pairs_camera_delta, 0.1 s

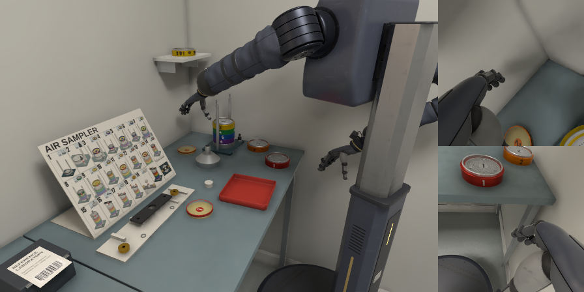R 480 112 1210, -25 96 11, -59 -24 77, 96, tips 15 -12 123, 21 106 124, 4 106 125, -13 107 122, -28 104 102. L -103 -142 1388, 1 92 39, 76 25 -60, 96, tips 15 31 112, 21 -124 112, 4 -125 114, -13 -125 110, -29 -120 89. Camera 572, -1 -92 -40

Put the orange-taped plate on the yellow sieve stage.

R: position x=+0 y=+0 z=+0 thumb thumb_x=+0 thumb_y=+0 thumb_z=+0 index index_x=+0 index_y=+0 index_z=+0 middle middle_x=+0 middle_y=+0 middle_z=+0 ring ring_x=+0 ring_y=+0 ring_z=+0 | L: position x=-31 y=+38 z=-24 rotation rx=-0.1 ry=-3.3 rz=-1.3 thumb thumb_x=+0 thumb_y=+0 thumb_z=+0 index index_x=+0 index_y=+0 index_z=+0 middle middle_x=+0 middle_y=+0 middle_z=+0 ring ring_x=+0 ring_y=+0 ring_z=+0 little little_x=+0 little_y=+0 little_z=+0
